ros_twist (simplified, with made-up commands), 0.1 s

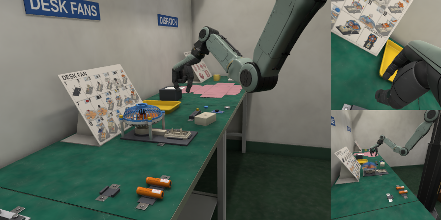R 567 -381 943, 1 0 -100, 99 -17 1, 14, tips 20 32 149, 20 80 150, 8 52 90, -13 48 80. Base. Camera 180 750 1156, 38 -89 -25, -92 -38 -6

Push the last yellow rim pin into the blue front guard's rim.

twist: {linear: {x: -0.091, y: -0.204, z: -0.026}, angular: {x: -0.02, y: 0.02, z: 0.40}}
gripper: {position: 0.014}
thumb: {thumb_x: 0.000, thumb_y: 0.000, thumb_z: 0.000}
index: {index_x: 0.000, index_y: 0.000, index_z: 0.000}
middle: {middle_x: 0.000, middle_y: 0.000, middle_z: 0.000}
ring: {ring_x: 0.000, ring_y: 0.000, ring_z: 0.000}
cmd_vel: {linear: {x: 0.000, y: 0.000}, angular: {z: 0.00}}
